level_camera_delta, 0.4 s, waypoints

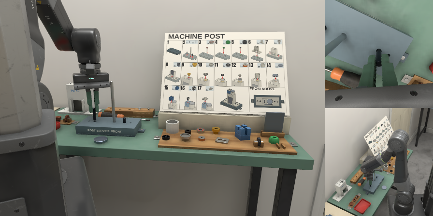R -236 226 763, 0 100 -1, -92 0 -38, 8. Camera 303, 0 28 96, 100 1 0

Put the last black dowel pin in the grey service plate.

R500510500499500500492
